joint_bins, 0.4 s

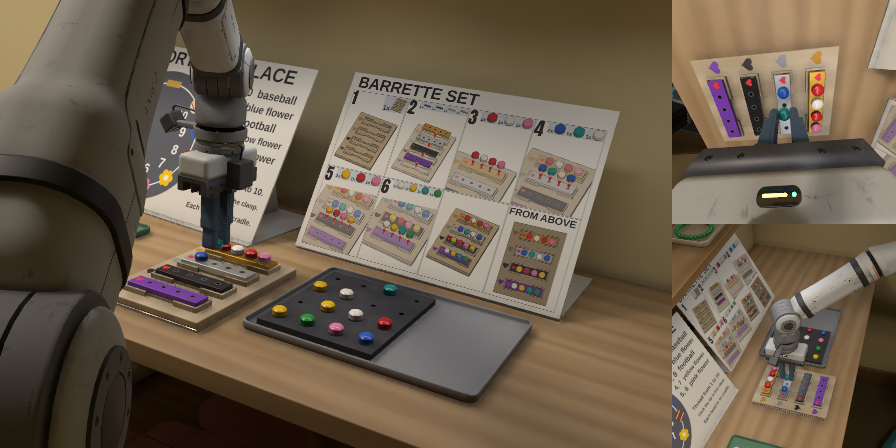R joints -52 50 70 0 60 118, 466 530 66, -1 0 -100, 91 42 -1, 16. Torso joints 443. Camera -9 -343 419, 58 75 -31, 80 -59 8

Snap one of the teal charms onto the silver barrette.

128 130 128 128 126 128 1 128
